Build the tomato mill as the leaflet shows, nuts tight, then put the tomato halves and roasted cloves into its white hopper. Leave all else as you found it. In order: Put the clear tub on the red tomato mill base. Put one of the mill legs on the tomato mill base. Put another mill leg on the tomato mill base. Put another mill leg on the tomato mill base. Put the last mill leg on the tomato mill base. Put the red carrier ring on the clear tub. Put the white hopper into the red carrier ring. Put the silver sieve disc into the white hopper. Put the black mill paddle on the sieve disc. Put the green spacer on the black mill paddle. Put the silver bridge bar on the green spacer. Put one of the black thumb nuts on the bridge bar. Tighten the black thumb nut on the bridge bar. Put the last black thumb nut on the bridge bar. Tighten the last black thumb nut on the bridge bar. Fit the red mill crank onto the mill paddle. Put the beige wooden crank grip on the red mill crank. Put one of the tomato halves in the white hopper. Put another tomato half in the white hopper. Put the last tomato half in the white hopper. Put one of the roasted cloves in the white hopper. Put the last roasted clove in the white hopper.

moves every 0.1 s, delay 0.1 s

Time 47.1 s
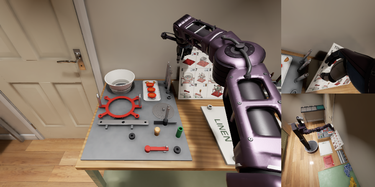C541 R544574404501600501551499586028t513519604i520560605m505560605r492534555l482533550e550536318 E486541

hold
hold
hold
hold
hold
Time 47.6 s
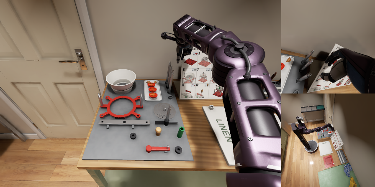C541 R544575404501600501551499586028t513519604i520560605m505560605r492534555l482533550e548536318 E486541

hold
hold
R492509497
R485518495
R486521495499501501500
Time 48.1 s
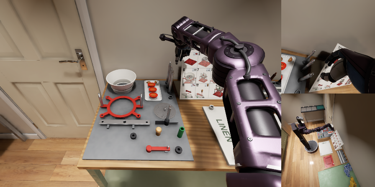C541 R541579404501600501551499586028t513519604i520560605m505560605r492534555l482533550e549537318 E486541

R492518497
R496510498
R498504498
hold
hold
